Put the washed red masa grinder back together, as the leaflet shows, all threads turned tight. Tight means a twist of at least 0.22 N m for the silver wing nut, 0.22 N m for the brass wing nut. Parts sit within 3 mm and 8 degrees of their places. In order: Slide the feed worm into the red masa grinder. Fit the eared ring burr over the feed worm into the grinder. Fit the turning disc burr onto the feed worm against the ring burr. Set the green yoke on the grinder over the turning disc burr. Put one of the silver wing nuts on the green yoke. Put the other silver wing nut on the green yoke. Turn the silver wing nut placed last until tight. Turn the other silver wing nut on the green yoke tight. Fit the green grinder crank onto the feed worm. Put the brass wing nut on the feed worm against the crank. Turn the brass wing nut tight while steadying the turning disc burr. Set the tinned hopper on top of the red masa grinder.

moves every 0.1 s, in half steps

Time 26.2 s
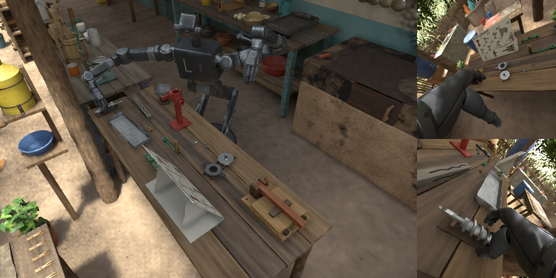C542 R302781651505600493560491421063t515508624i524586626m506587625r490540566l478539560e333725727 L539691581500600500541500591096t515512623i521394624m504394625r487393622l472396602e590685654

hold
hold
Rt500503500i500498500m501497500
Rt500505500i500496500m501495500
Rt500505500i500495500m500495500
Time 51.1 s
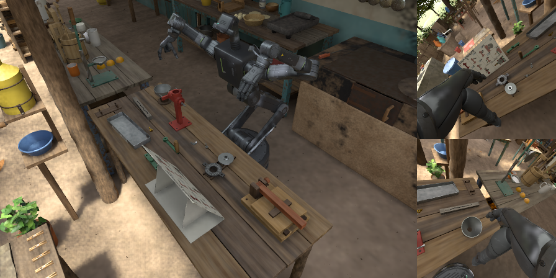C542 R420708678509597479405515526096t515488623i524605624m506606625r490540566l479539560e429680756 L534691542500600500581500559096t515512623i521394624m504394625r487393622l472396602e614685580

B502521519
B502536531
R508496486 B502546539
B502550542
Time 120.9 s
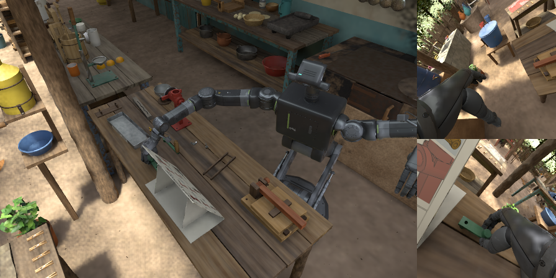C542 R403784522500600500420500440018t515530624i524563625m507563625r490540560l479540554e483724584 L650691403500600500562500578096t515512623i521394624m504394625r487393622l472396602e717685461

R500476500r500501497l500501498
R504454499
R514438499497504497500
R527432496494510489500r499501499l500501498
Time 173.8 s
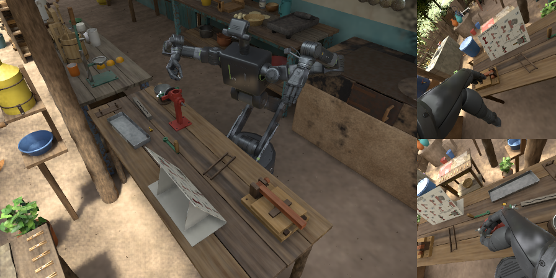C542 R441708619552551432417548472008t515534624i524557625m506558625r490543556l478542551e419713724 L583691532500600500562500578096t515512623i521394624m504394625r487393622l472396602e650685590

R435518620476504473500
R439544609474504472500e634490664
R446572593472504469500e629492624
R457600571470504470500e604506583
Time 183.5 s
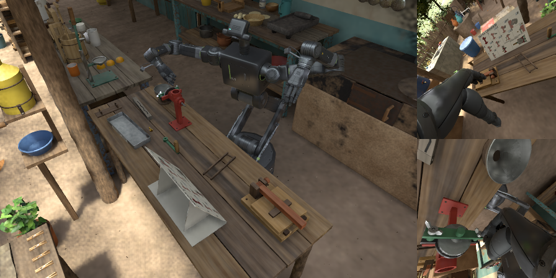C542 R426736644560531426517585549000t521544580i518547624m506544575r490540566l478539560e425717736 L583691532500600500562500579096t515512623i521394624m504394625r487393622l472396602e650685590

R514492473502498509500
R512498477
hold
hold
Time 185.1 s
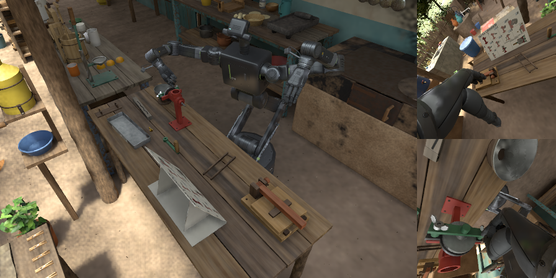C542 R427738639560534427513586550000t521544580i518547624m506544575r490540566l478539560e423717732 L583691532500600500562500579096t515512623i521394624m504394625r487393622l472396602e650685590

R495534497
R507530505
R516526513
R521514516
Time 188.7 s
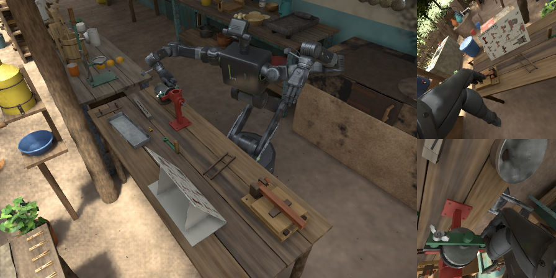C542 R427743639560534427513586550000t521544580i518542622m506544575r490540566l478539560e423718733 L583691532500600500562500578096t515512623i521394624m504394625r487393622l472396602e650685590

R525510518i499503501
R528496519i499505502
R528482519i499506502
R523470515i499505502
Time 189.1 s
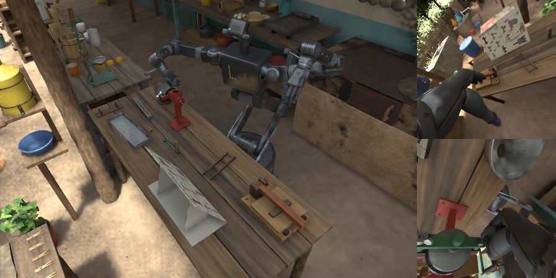C542 R432744642559534427513585550000t521544580i518543622m506544575r490540566l478539560e426717737 L582691532500600500562500579096t515512623i521394624m504394625r487393622l472396602e650685590

R516462510i499504502
R504462502i499502501
R495464494i500498500
R484474487i500499500
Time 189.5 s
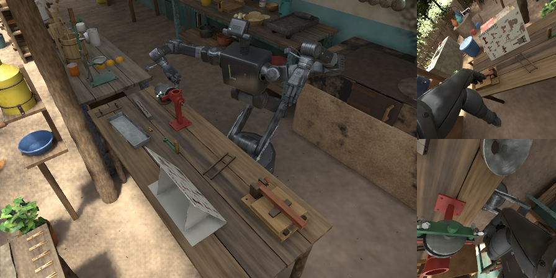C542 R434736643559534427513585550000t521544580i516552626m506544575r490540566l478539560e425717737 L583691532500600500562500579096t515512623i521394624m504394625r487393622l472396602e650685590

R476486483
R474502480i500496499e486498480
R472514479
R476524483
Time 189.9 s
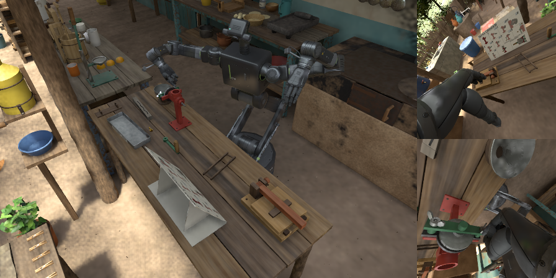C542 R429736639560534427513586550000t521544580i517550625m506544575r490540566l478539560e423717732 L583691532500600500562500578096t515512623i521394624m504394625r487393622l472396602e650685590

R483534488i500497499
R495538497
R505536503
R514524511
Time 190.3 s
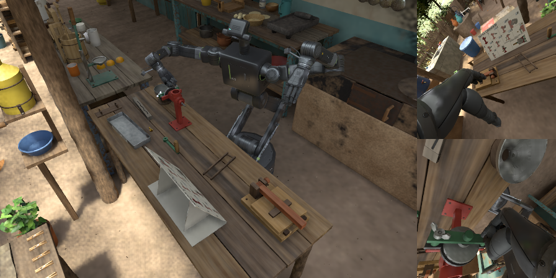C542 R428743638560534427513586550000t521544580i518544623m506544575r490540566l478539560e423718732 L583691532500600500562500578096t515512623i521394624m504394625r487393622l472396602e650685590

R521514516i499504502
R526500520i499505502
R529488520i499505502
R524476517i499505502
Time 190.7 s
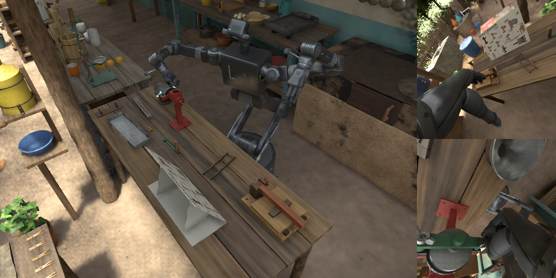C542 R432744642559534427513585550000t521544580i517547624m506544575r490540566l478539560e425717737 L582691532500600500562500579096t515512623i521394624m504394625r487393622l472396602e650685590

R517466512
R507462505
R497462497i500501500
R487472490
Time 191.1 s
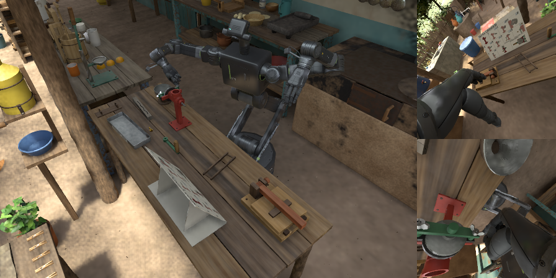C542 R434737643559534427513585550000t521544580i516554626m506544575r490540566l478539560e425716737 L583691532500600500562500579096t515512623i521394624m504394625r487393622l472396602e650685590

R479482484i500498499
R474496480i500496499
R474508480i501495499
R477516485i501495499
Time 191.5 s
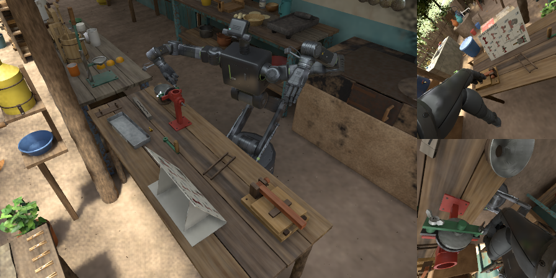C542 R430735640560534427513586550000t521544580i516552626m506544575r490540566l478539560e423717732 L583691532500600500562500578096t515512623i521394624m504394625r487393622l472396602e650685590

R487520490i500497499
R491516495i501495498
hold
Ri500499499
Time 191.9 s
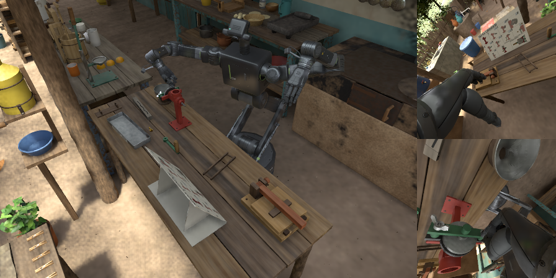C542 R428738639560534427513586550000t521544580i518545623m506544575r490540566l478539560e422718732 L583691532500600500562500578096t515512623i521394624m504394625r487393622l472396602e650685590

hold
R499504498
R497510497
R495516497i500502501
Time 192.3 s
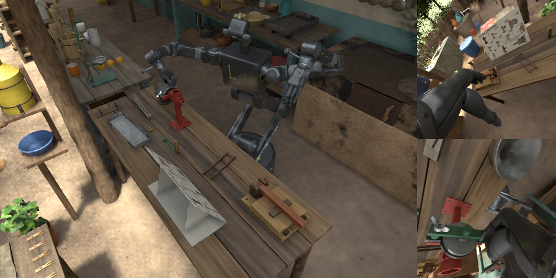C542 R428739638560534427513586550000t521543581i518543623m506544575r490540566l478539560e422718732 L583691532500600500562500578096t515512623i521394624m504394625r487393622l472396602e650685590

Ri499503501
hold
R499504498i499504501
hold
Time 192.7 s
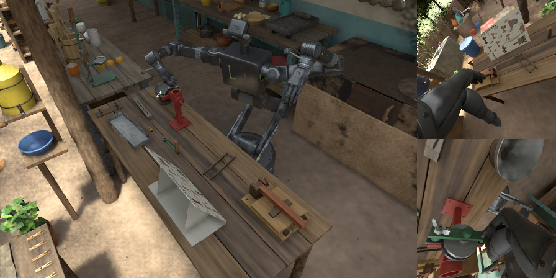C542 R428740638559534427513586550000t521543581i518543623m506544575r490540566l478539560e422718732 L583691532500600500562500579096t515512623i521394624m504394625r487393622l472396602e650685590

R500504500i499505502
R500508500i499506502
R500514500
Ri498508503
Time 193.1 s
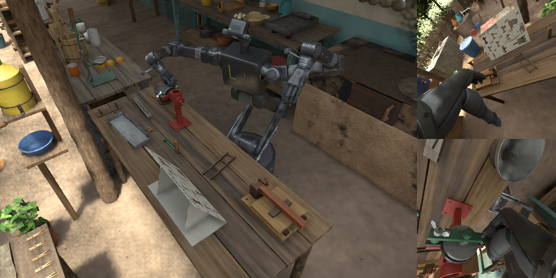C542 R428741638559534427513586550000t521543580i518543623m506544575r490540566l478539560e422718732 L583691532500600500562500578096t515512623i521394624m504394625r487393622l472396602e650685590

R500508500
Ri498510503
Ri498511504
hold
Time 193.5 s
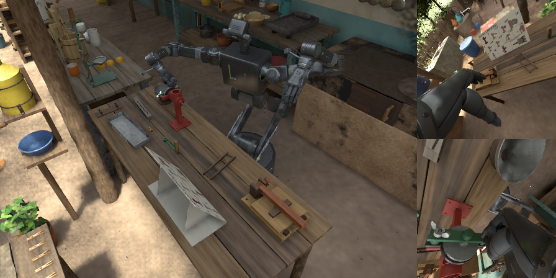C542 R427741638559534427513586550000t521544580i518543623m506544575r490540566l478539560e423718732 L583691532500600500562500578096t515512623i521394624m504394625r487393622l472396602e650685590

R503510500i498512504
R504512502i497514504
R504512502i497515504
hold
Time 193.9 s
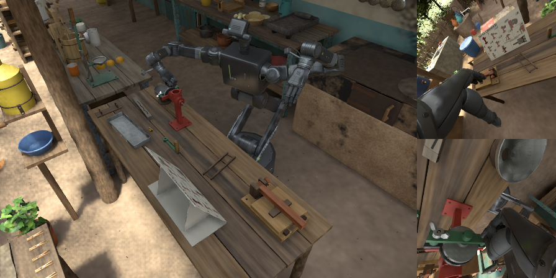C542 R428742638559534427513586550000t521544580i518542623m506544575r490540566l478539560e423718732 L583691532500600500562500579096t515512623i521394624m504394625r487393622l472396602e650685590

Ri497517505
hold
R501506502i497518505
R498498501i496519505
R494492502i496520505
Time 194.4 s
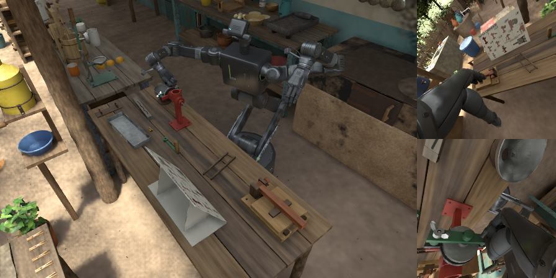C542 R427741638559534427513586550000t521544580i518544623m506544575r490540566l478539560e423718732 L583692532500600500562500579096t515512623i521394624m504394625r487393622l472396602e650685590

R489490512i496521505
R484494521
R470500514
R455508498i497515502
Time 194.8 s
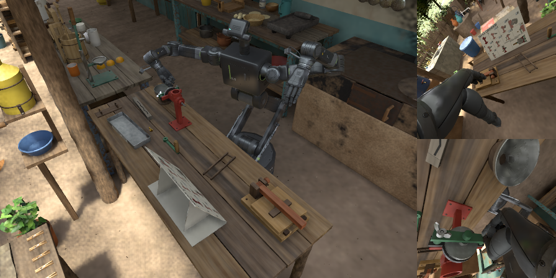C542 R425740640559534427513586550000t521544580i516554626m506544575r490540566l478539560e423718732 L583692531500600500562500579096t515512623i521394624m504394625r487393622l472396602e650685590

R436510472i500497499
R425512452i502486497e471504433
R434512448i502487497
R452508454
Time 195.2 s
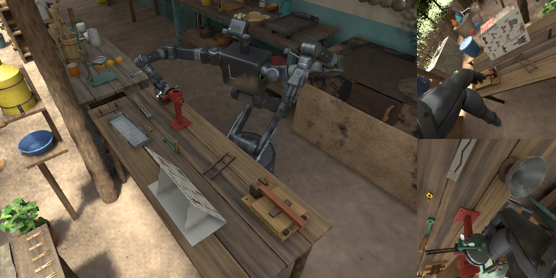C542 R410742632560534427513585550000t521544580i517549625m506544575r490540566l478539560e418719720 L582691532500600500562500579096t515512623i521394624m504394625r487393622l472396602e650685590

R485506463
R510502471
R515500483498500501500
R506498495
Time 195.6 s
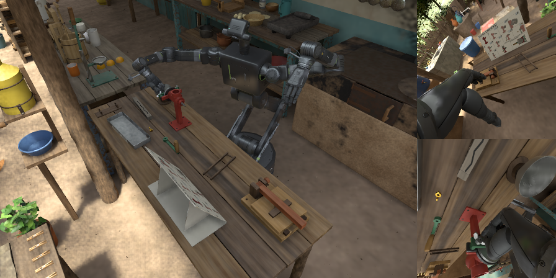C542 R409743626560534427513586550000t521544580i517548625m506544575r490540566l478539560e416720714 L583691532500600500562500578096t515512623i521394624m504394625r487393622l472396602e650685590

hold
hold
R507486505
R511472507
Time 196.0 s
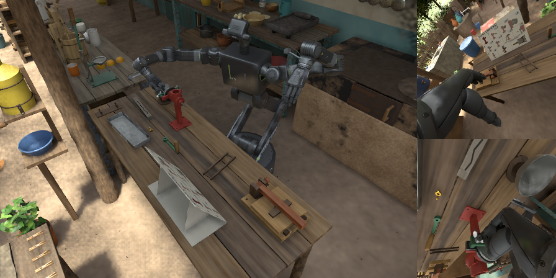C542 R410742626560534427513586550000t521544580i517548625m506544575r490540566l478539560e416720715 L582691532500600500562500578096t515512623i521394624m504394625r487393622l472396602e650685590

R507464505
R500464500
R489470493
R481478487i500498499
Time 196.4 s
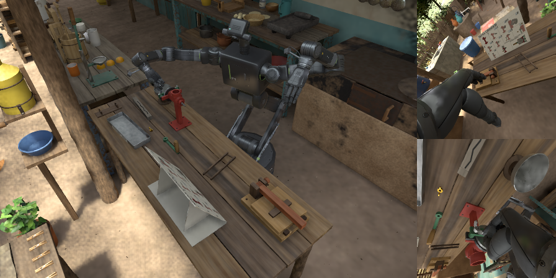C542 R409735626560534427512586550000t521544580i517550625m506544575r490540566l478539560e416718713 L583691532500600500562500579096t515512623i521394624m504394625r487393622l472396602e650685590

R476492483
R475504482
R476518483
R480528485
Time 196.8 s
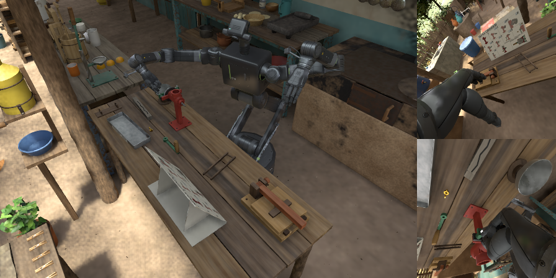C542 R404737622560534427512586550000t521544580i518545624m506544575r490540566l478539560e415718707 L583691532500600500562500578096t515512623i521394624m504394625r487393622l472396602e650685590

R488534492
R499536498i500502501
R509532508
R519522513i500503501
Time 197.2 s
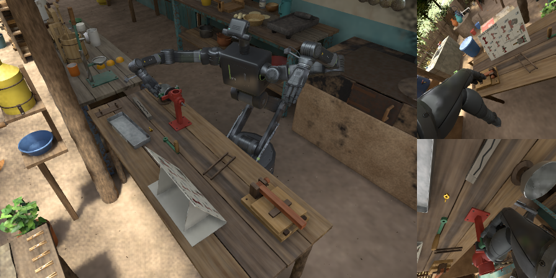C542 R404744622560534427513586550000t521544580i518544623m506544575r490540566l478539560e415720708 L582692531500600500562500578096t515512623i521394624m504394625r487393622l472396602e650685590

R525508518i499504502
R528494521i499506502
R526480520i498506502
R524470517i499505502
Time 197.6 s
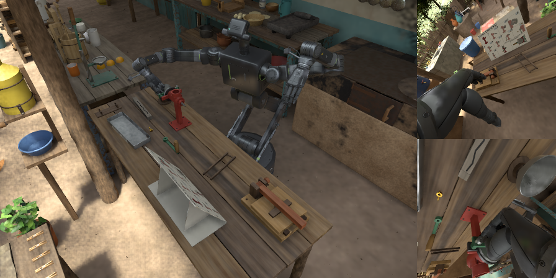C542 R409743626559534427513586550000t521544580i517549625m506544575r490540566l478539560e416721714 L582691531500600500562500578096t515512623i521394624m504394625r487393622l472396602e650685590

R515462509i499505501
R505462503
R493464495
R484472487
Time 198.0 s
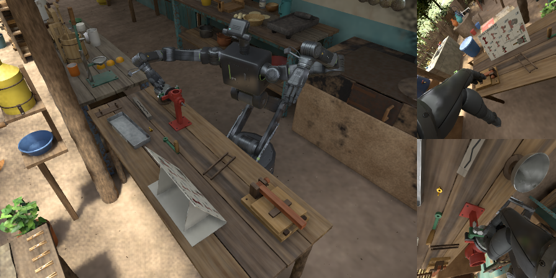C542 R410736626560534427512586550000t521544580i517551625m506544575r490540566l478539560e416719714 L583691532500600500562500578096t515512623i521394624m504394625r487393622l472396602e650685590

R478486482i500501500
R474500480
R475516482i500501500e494498474
R477526485i500501500e496500483
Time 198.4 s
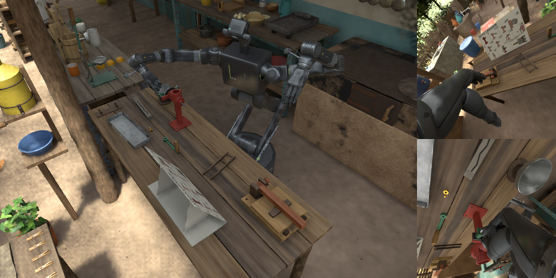C542 R405737622560534427513586550000t521544580i517548624m506544575r490540566l478539560e415718707 L583691532500600500562500578096t515512623i521394624m504394625r487393622l472396602e650685590

R485532491
R495536497i499503501
R507534505
R514526511i499504501
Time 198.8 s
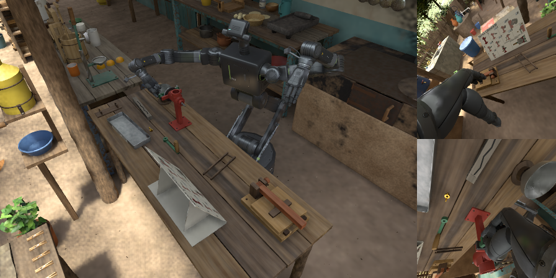C542 R404744621560534427512586550000t521544580i518545624m506544575r490540566l478539560e415720707 L582691531500600500562500578096t515512623i521394624m504394625r487393622l472396602e650686590

R522514518i499505501
R529498520i499505501
R528484521i499505501
R524474517
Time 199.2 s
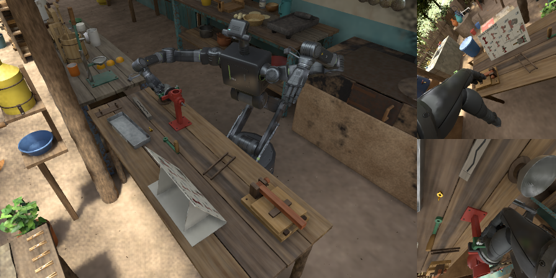C542 R409744625559534427513586550000t521544580i518546624m506544575r490540566l478539560e416720713 L582691531500600500562500579096t515512623i521394624m504394625r487393622l472396602e650686590

R517464512i499506502
R509460505i499506502
R497462500
R487470490
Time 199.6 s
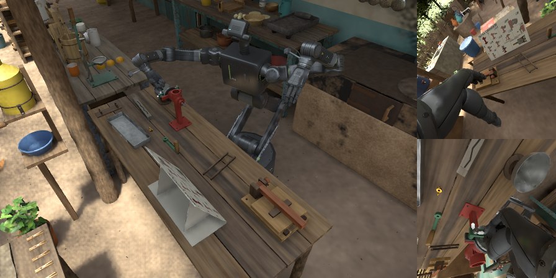C542 R410736626560534427513586550000t521544580i516555627m506544575r490540566l478539560e416719714 L583691532500600500562500579096t515512623i521394624m504394625r487393622l472396602e650685590

R479482484i500500499
R475494482i500498499
R475510482i500497499
R476522483i500496499
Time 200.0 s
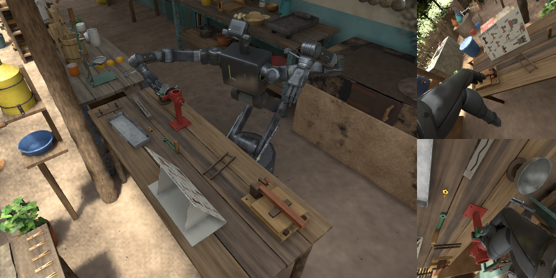C542 R405736622560533427513586550000t521544580i517550625m506544575r490540566l478539560e415718708 L583691532500600500562500578096t515512623i521394624m504394625r487393622l472396602e650686590

R481532487i500497499
R489538493i500498499
R503536500
R513528510i500500499
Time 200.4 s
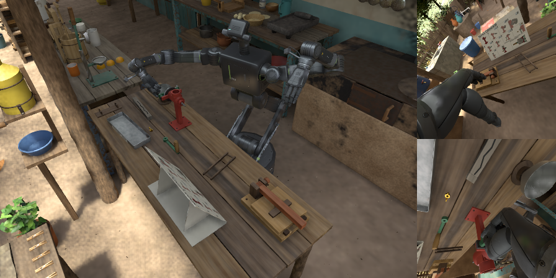C542 R404743621560534427513586550000t521544580i518543622m506544575r490540566l478539560e414720707 L582692531500600500562500578096t515512623i521394624m504394625r487393622l472396602e650686590

R521516516
R526506520i499503501
R529490520i499506503
R526478520i498507503
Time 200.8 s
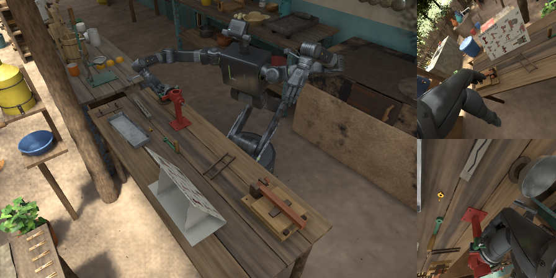C542 R409744625559534427513586550000t521544580i518545623m506544575r490540566l478539560e416721713 L582692531500600500562500578096t515512623i521394624m504394625r487393622l472396602e650686590

R521466514i499506503
R513460507i499503501
R501460502
R489466493i500496499e495484481
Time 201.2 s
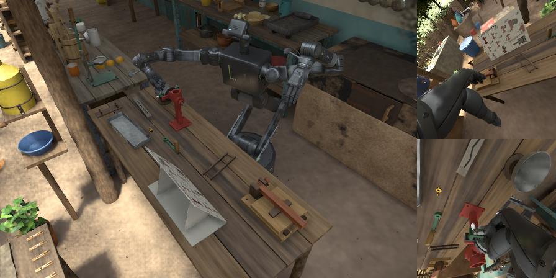C542 R411737626560534427512586550000t521544580i516552626m506544575r490540566l478539560e416719714 L583691532500600500562500579096t515512623i521394624m504394625r487393622l472396602e650685590

R481480487i500497499
R478490482i501495499
R474506480
R475516482i500497499
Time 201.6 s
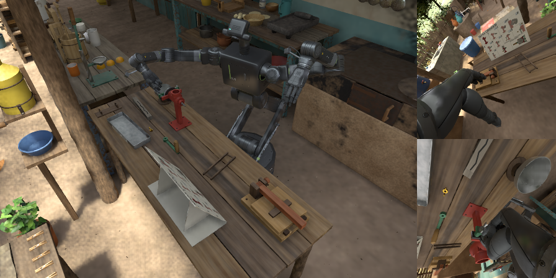C542 R406736622560533427513586550000t521544580i517550625m506544575r490540566l478539560e415718708 L583691532500600500562500578096t515512623i521394624m504394625r487393622l472396602e650685590

R480530485
R488536492i500498499
R499536498
R508530506i500501500
